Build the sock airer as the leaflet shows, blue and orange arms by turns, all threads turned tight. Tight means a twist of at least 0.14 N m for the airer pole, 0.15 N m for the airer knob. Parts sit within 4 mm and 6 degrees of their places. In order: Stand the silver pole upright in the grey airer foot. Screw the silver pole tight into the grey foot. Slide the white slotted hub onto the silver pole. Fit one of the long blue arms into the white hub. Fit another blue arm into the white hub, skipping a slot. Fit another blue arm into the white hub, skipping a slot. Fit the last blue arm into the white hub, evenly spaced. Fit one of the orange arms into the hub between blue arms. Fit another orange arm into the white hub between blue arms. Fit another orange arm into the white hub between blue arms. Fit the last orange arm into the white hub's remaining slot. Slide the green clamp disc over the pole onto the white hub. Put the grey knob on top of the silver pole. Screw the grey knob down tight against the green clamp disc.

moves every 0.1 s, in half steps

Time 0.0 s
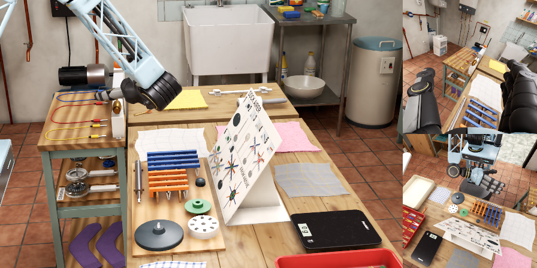C526 R444642639459526587586478547152t500408676i530590678m500590678r470590678e400537562

hold
R500504500501500496500t500503500i500497500m500497500r500497500
R500510500500498490500t500507500i500493500m500493500r500493500
R501516498498494483500t500510500i500490500m500490500r500490500
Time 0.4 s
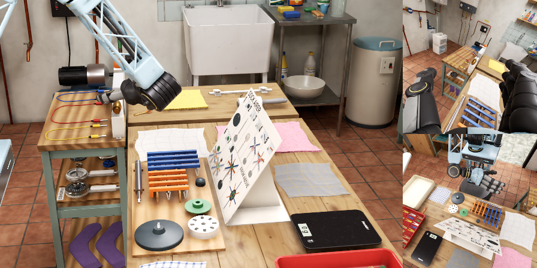C526 R444644639459528587584474548149t500412677i530585679m500585679r470585679e400537563

R501520498497494478500t500511500i500489500m500489500r500489500
R500526500498492470500t500509499i500490499m500490499r500490499
R500530500498488463500t500508499i500490499m500490499r500490499
R502532501498486460500t500506500i500490500m500490500r500490500
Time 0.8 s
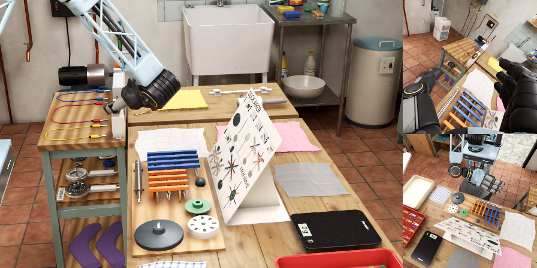C526 R444650639460539583572456554124t500423676i530571678m500571678r470571678e399536563

R502530501497484459500t500506500i500489500m500489500r500489500
R500530500495482458500t500507500i500488500m500488500r500488500
R500528500496482456500t500508500i500488500m500488500r500488500
R500528500495480458500t500509499i500489500m500489500r500489500
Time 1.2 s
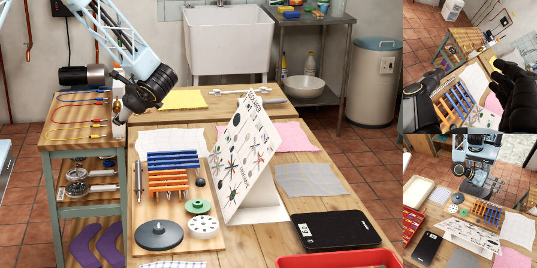C526 R445657639464552577547439564104t500431676i530558678m500558678r470558678e396535564

R500528500494478459500t500509499i500489500m500489500r500489500
R502526501494478459500t500509500i500488500m500488500r500488500
R502526501495476461500t500510500i500488500m500488500r500488500
R500524500494474462500t500511500i500488500m500488500r500488500
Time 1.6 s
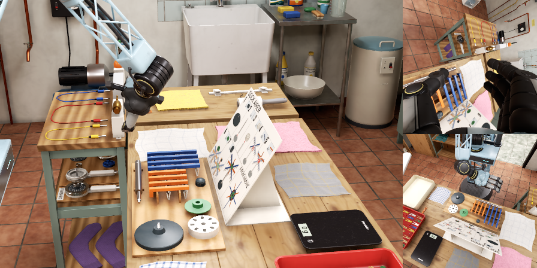C526 R445663639468565569515432571080t500441676i530545678m500545678r470545678e394534565

R502526501493474461500t500511500i500488500m500488500r500488500
R499524502491472463500t500510500i500488500m500488500r500488500
R499524502492470465500t500510500i500488500m500488500r500488500
R502524501492470465500t500511500i500489500m500489500r500489500
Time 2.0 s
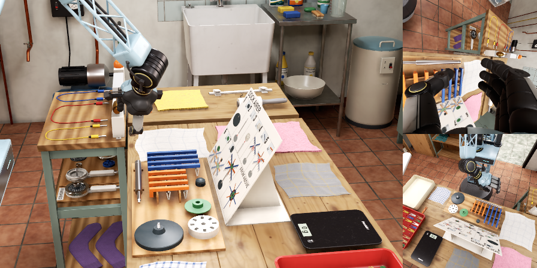C526 R445669639473576559481436575055t500452676i530531678m500531678r470531678e391533567

R500526500490470467500t500512500i500495500m500495500r500495500
R497524500490468467500t500512500i500496500m500496500r500496500
R499526502491468470500t500512500
R500526503489466471500t500512500e490500520
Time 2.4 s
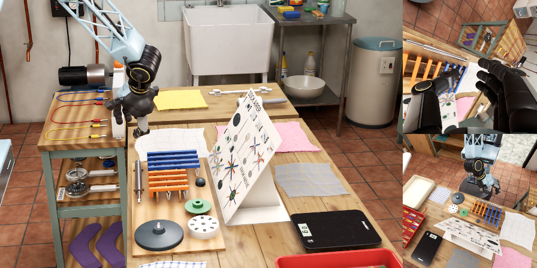C526 R446674639479585548450449570037t500465676i530526678m500526678r470526678e389532569

R500526503488464473500t500504499i500497499m500497499r500497499e490500523
R499526502488464473500t500510496i500493498m500493498r500493498
R500526500488464473500t500502500i500500501m500500501r500500501
R500526500487464474500t500503500i500500501m500500501r500500501
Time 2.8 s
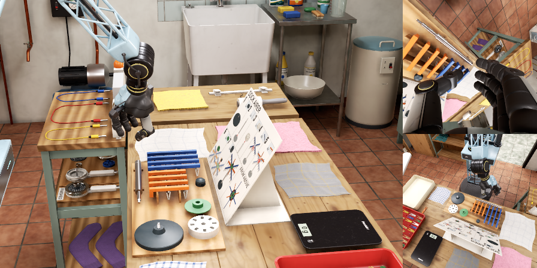C526 R446680638486592535424467556026t500473674i530522678m500522678r470522678e388533573

R499528502486462476500t500508499i500498500m500498500r500498500
R499530502485462478500t500500501i500502500m500502500r500502500
R500530503483462479500t500499501
R500530503484462482500
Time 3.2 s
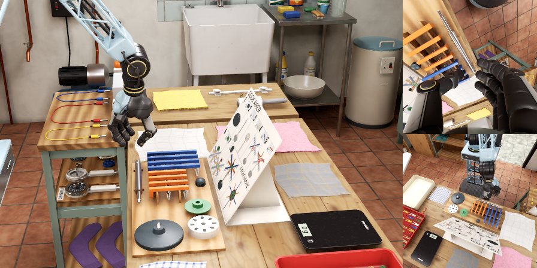C526 R446687639493597521407486533026t500474675i530524678m500524678r470524678e388534578

R500532500484460482500
R500534500482460484500
R499534502483462486500
R500534503484468488500
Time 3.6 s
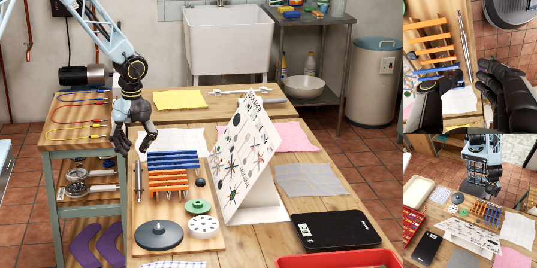C526 R446694639499600508400499506028t500473676i530525678m500525678r470525678e390537585

R500528500487474490500
R498522499489478494500e497510533
R500518500491482495500e496508530
R500512500494490495500
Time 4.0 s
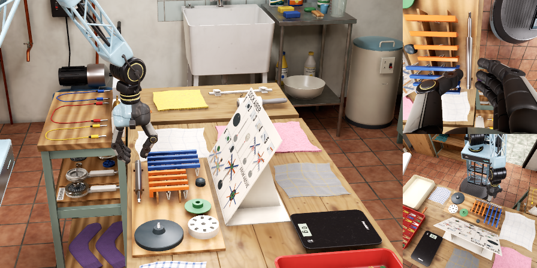C526 R447699639503600501400503491028t500473676i530525678m500525678r470525678e390539592

hold
hold
R500500500
hold
R500504500
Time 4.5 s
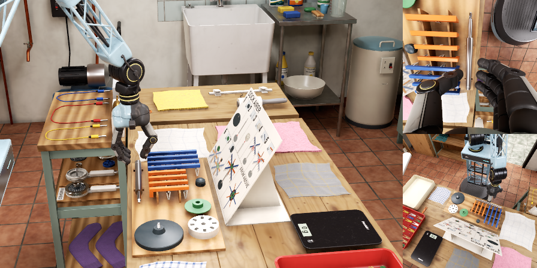C526 R447699639504600500401504490028t500473676i530525678m500525678r470525678e389540593

R503512500
R504526501499498502500
R505542504499496502500
R503550502
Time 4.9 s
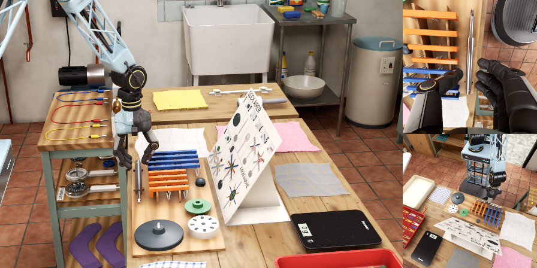C526 R447706639503600500401503489028t500473676i530525678m500525678r470525678e393543596

R503550502
R502546501
R500544500
R498540499
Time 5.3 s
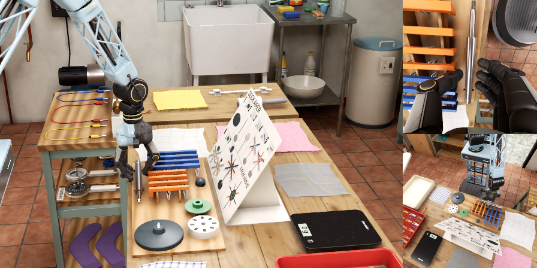C526 R448716639503600500401503488028t500473676i530525678m500525678r470525678e399548601

R500534500
R500526500
R500518500
R498512499
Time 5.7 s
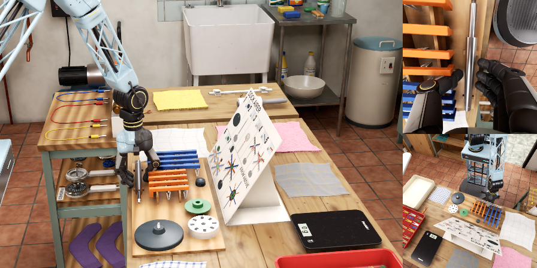C526 R448721639503600500401503488028t500473676i530525678m500525678r470525678e403552604

R500508497
R498508499500498500500
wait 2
R500506500t500501501i500498500m500498500r500498500
Rt500504500i500495500m500495500r500495500
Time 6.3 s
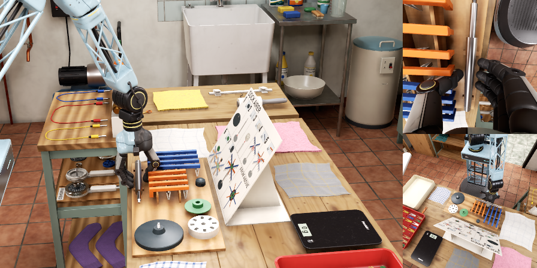C526 R448721639504600500401504488028t500473676i530525678m500525678r470525678e402552604

hold
Rt500505500i500499500m500499500r500499500
hold
Rt500505500i500501499m500501499
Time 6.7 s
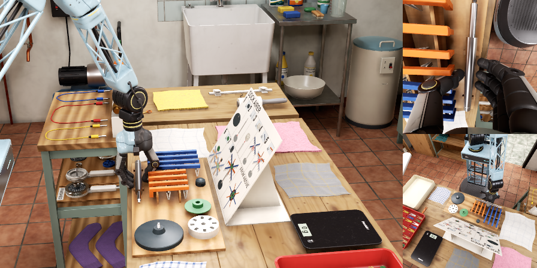C526 R448721639504600500401504488025t500476676i530525679m500525679r470524679e403552604

Rt500505500
Rt500505500
R498508499t500505500
Rt500506500i500499500
Ri500499500m500499500
Rt500506499r500498499
Rt500507499m500499500
Rt500502499
Rt500511496i500494498m500494498r500493498
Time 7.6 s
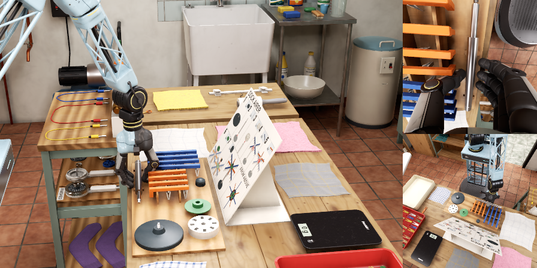C526 R448721639505600500401505488024t500479677i530527679m500527678r470526679e402551604

Rt500519492i500489497m500490497r500488497
R497506498t500525488i500486495m500486495r500485495
R498496499t500524489m500487496
R498480499i500487496e487490494
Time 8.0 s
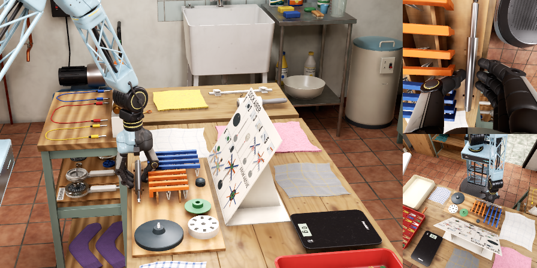C526 R448721639504600500401503488021t500481675i530526678m500526678r470525678e403552603

R498452499e472474483
R498430496497500500500e459462475
R505412484486500499500t500520491
R509406472474500497500
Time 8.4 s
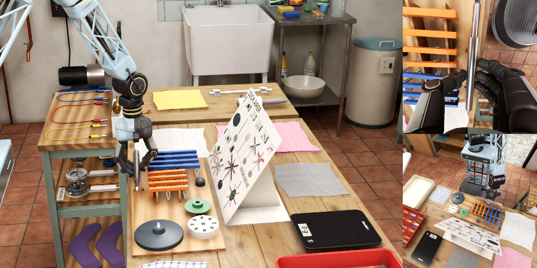C526 R448708637504600496401503488015t500484674i530523677m500523677r470522678e394545600

R512408466462500496500
R515418461457500494500i500489497
R517428460454500494500
R516438454451500494500
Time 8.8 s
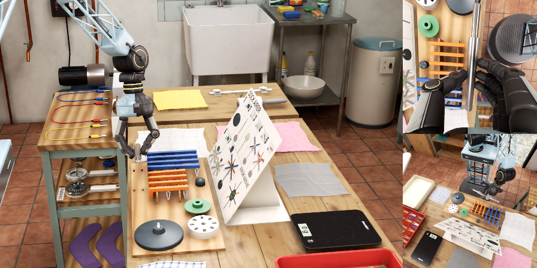C526 R451690629507595468401503487015t500484674i530523677m500523677r470523678e383541602

R518450448451502494500e484518549
R521462445452502493500e490526551
R520470442452500493500e498530552
R521478438454500494500e505536555
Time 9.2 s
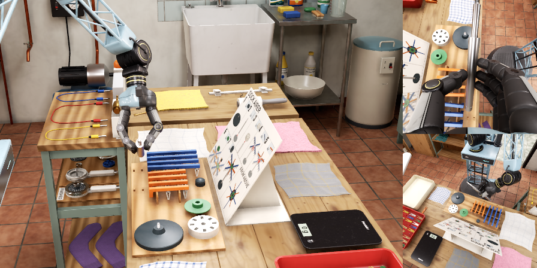C526 R455681616510579439401502487015t500484674i530523677m500523677r470523678e381546611

R522484436454500494500
R522490433451500494500
R523496432451500494500
R523500432452500496500
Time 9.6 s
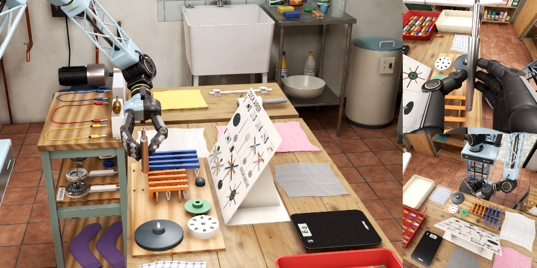C526 R460677602512554417401501486015t500484674i530523677m500523677r470522678e384554623

R523504426454500494500
R525506420452502493500e525576565
R527506414452502493500e529582564
R528506413455500495500e535584556
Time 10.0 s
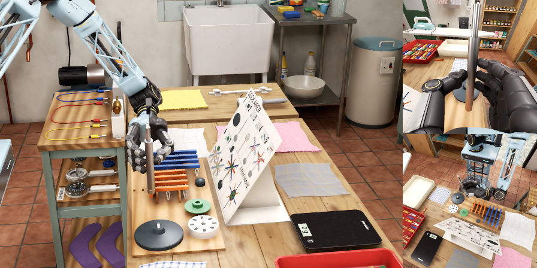C526 R465678585512523403401500487015t500484674i530523677m500523677r470522678e390569635

R529510408460500496500
R526516416467500497500
R516520447481500498500
R505520478
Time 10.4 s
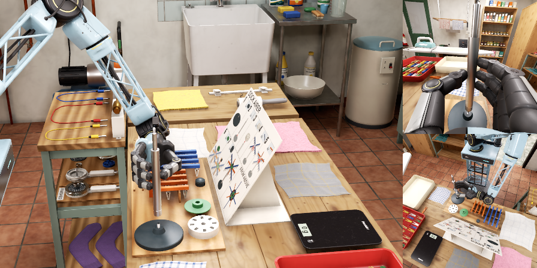C526 R470680570512501401401499488015t500484674i530523677m500523677r470522678e398584642

hold
R500504497
hold
R501500498
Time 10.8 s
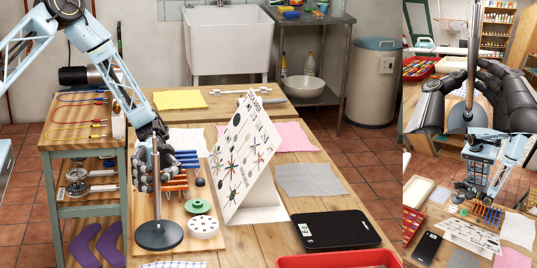C526 R470682569512500401401499488015t500484674i530523677m500523677r470522677e399585642

hold
hold
hold
R500504500497500500500
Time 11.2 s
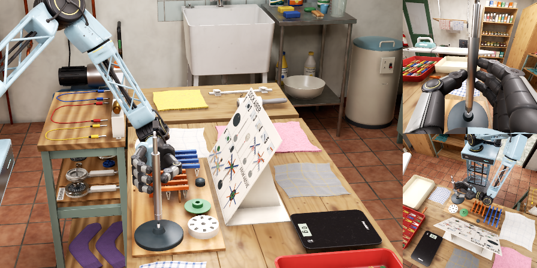C526 R470682569512500401401499488015t500484674i530523677m500523677r470522677e399585642

R500512500
R500518500497500500500
R500518500
R500516500
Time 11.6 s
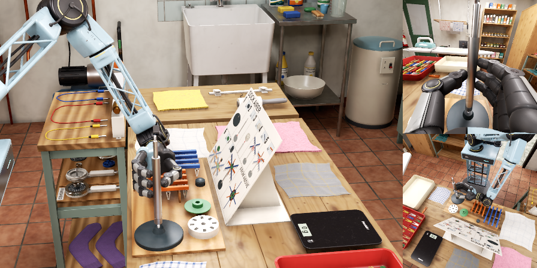C526 R470685569512498401401499488015t500484674i530523677m500523677r470522677e400589644

R500514500
R498512499
R498510499
R500506500
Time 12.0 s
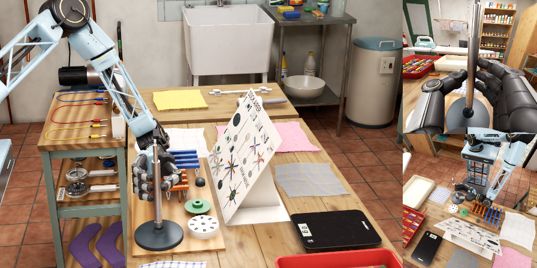C526 R470688569512498401401499488015t500484674i530523678m500523677r470522677e401591645

hold
R500500500
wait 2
Rt500518492i500491498r500491498
Rt500505500i500507503m500502502r500507504
Rt500475509i500544506m500524506r500542507
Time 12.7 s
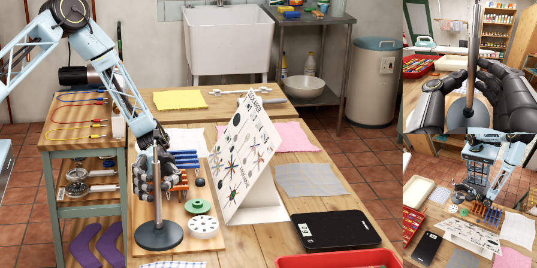C526 R470688569512498401401499488016t500484675i530524678m500524678r470524678e401591645

Rt500440507i500578494m500549505r500576496
Rt500429501i500588478m500561499r500581484
Rt500443495i500562474m500546495r500563474
Rt500469493m500525494r500534480
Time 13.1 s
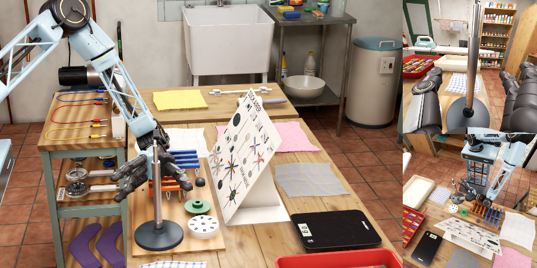C526 R470688569512498401401499488144t500417680i530617663m500585680r470613667e401591645

Rt500485495i500512491r500518486
Rt500491496i500505496
R499500502t500498497m500499499
R499496507t500503499i500501499m500495500r500503497
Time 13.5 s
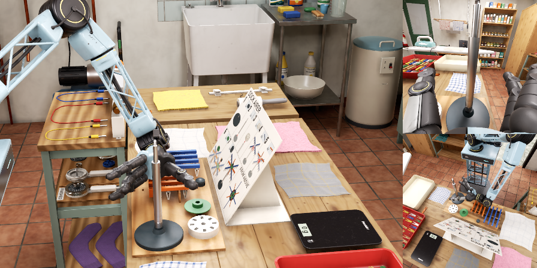C526 R470688569512498401401499488152t500409677i530624657m500589678r470620661e401591645

R499488514t500508499m500492500
R497482520t500510500m500490500
R496476525t500510499m500490499
R496468530501500498500t500509500m500490500
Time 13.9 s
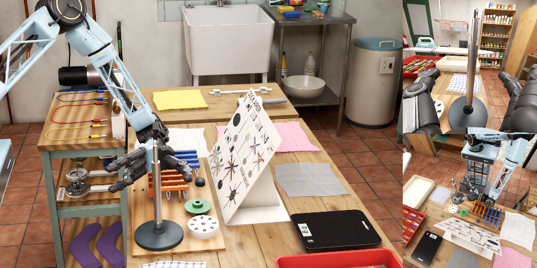C526 R469684574512499401401499488132t500420676i530625657m500576678r470620661e399589644

R495462532506500499500t500507500m500490500
R497462520516500500500t500506500m500489500e473444476
R499466504524500499500t500506500m500489500
R501468496530500498500t500507499m500489500
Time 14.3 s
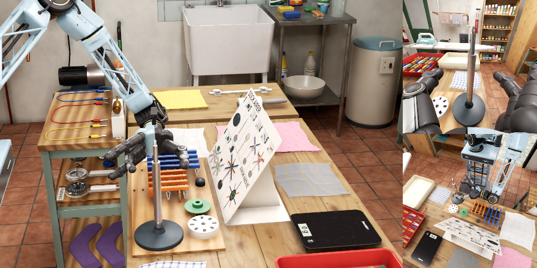C526 R469676577513512401401502487112t500428677i530625657m500564678r470620661e394577639

R501470493531502499500t500508499m500489500
R501472493531502499500t500508499m500488500
R501474493531502499500t500508500m500488500
R501474493531502499500t500508500m500488500
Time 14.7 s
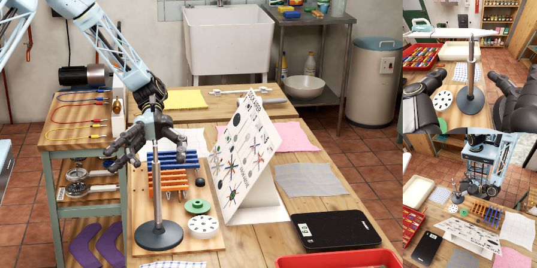C526 R469671576512534407401505489090t500436676i530625657m500550678r470620661e390560626

R501474493531502499500t500509500m500488500
R501476493531502499500t500510500m500488500
R501476493531502499500t500510500m500488500
R502476491531504499500t500510500m500488500
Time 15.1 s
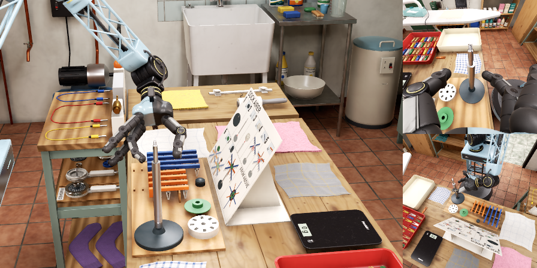C526 R469667575511554417401508492066t500446676i530625657m500536678r470620661e386547611

R502476491531504499500t500510500m500488500
R502478491533504500500t500511500m500495500
R501478493532504502500t500511500m500495500
R502478491530504501500t500512500m500497500
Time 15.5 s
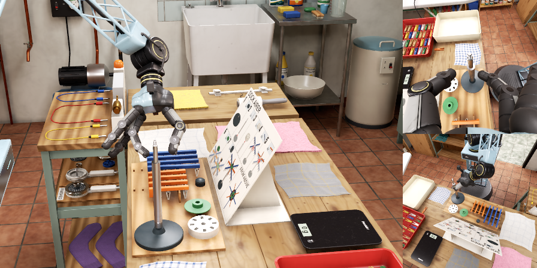C526 R469662573508572431400509497046t500458676i530625657m500528678r470620661e382538596

R502478491530504501500t500512500
R502478491531504499500t500512500m500498500
R500478490533504500500t500502499i500499501m500495498
R500478490532504502500t500509497i500495504m500483494r500501499
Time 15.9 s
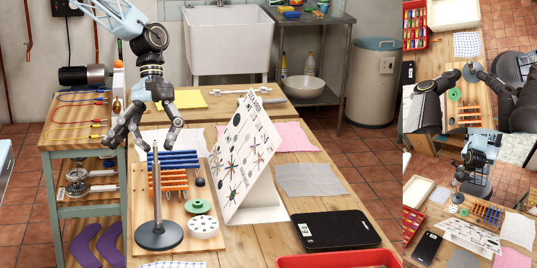C526 R469658572507586449400509503032t500468676i530624657m500523677r470620661e377531582

R501480488532504502500t500502500i500500499m500501500r500504496
R501480488532504502500t500504501i500501499m500504502
R501478488532504502500t500499501m500508503
R501476488530506504500t500505499i500498502m500492498r500503497
